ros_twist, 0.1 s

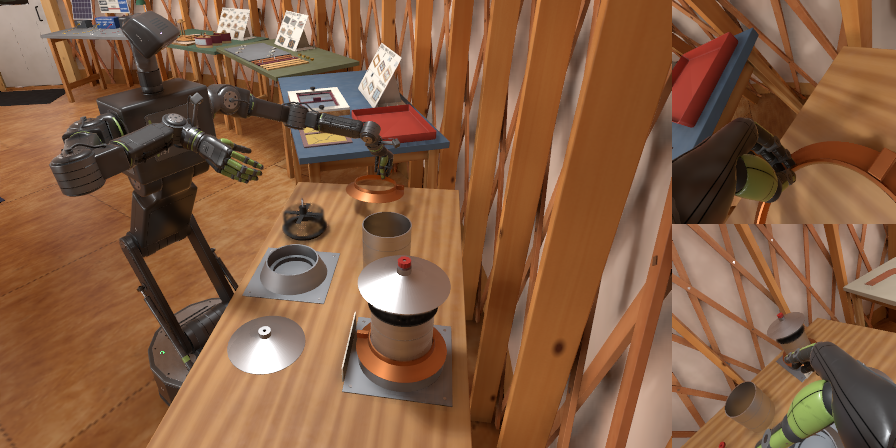R 410 50 430, 34 81 -48, 91 -41 -6, 96, tips 15 -12 123, 21 106 124, 4 106 125, -13 107 122, -28 104 102. L 349 712 103, 2 -13 -99, 13 -98 13, 0, tips 15 -40 124, 21 -53 125, 4 -52 125, -12 -47 121, -27 -50 109. Base. Camera 1385 -637 943, -59 61 -53, 73 68 -4

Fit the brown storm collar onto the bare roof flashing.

right_twist: {linear: {x: 0.000, y: 0.000, z: 0.000}, angular: {x: 0.00, y: 0.00, z: 0.00}}
right_gripper: {position: 0.096}
right_thumb: {thumb_x: 0.000, thumb_y: 0.000, thumb_z: 0.000}
right_index: {index_x: 0.000, index_y: 0.000, index_z: 0.000}
right_middle: {middle_x: 0.000, middle_y: 0.000, middle_z: 0.000}
right_ring: {ring_x: 0.000, ring_y: 0.000, ring_z: 0.000}
right_little: {little_x: 0.000, little_y: 0.000, little_z: 0.000}
left_twist: {linear: {x: 0.070, y: -0.083, z: 0.139}, angular: {x: 0.02, y: -0.03, z: -0.74}}
left_gripper: {position: 0.000}
left_thumb: {thumb_x: 0.000, thumb_y: 0.000, thumb_z: 0.000}
left_index: {index_x: 0.000, index_y: 0.000, index_z: 0.000}
left_middle: {middle_x: 0.000, middle_y: 0.000, middle_z: 0.000}
left_ring: {ring_x: 0.007, ring_y: -0.012, ring_z: 0.006}
left_little: {little_x: 0.000, little_y: 0.000, little_z: 0.000}
cmd_vel: {linear: {x: 0.000, y: 0.000}, angular: {z: 0.00}}
